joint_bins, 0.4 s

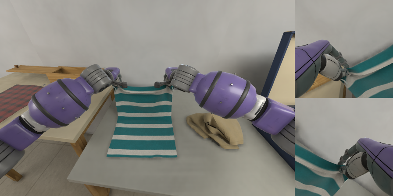R joints 101 32 -72 92 19 -65 65, 705 -100 236, 46 0 -89, 89 0 46, 0, tips 16 45 122, 25 57 125, 4 58 125, -13 52 122. L joints 88 33 -53 93 17 -64 51, 705 142 235, 46 0 -89, -89 0 -46, 0, tips 16 -43 123, 22 -58 126, 3 -55 125, -12 -49 122. Torso joints 398. Base. Head 0 36. Camera 185 0 534, 81 0 -59, 0 -100 0

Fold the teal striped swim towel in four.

129 114 121 90 133 151 122 0 128 128 128 128 128 128 128 128 128 128 128 128 132 114 125 90 132 147 118 0 128 128 128 128 128 128 128 128 128 128 128 128 128 128 128 128 128 128
